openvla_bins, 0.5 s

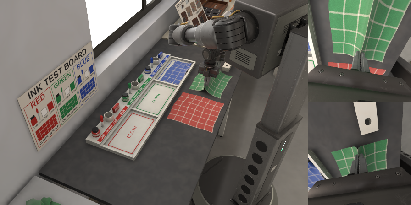R 399 -218 1840, 0 76 65, 88 30 -36, 2. L 309 -111 1713, 0 76 65, 88 31 -36, 2. Base. Camera 1075, 0 -76 -65

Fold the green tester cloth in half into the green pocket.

127 104 108 128 128 128 0 128 104 108 128 128 128 2 128 128 128
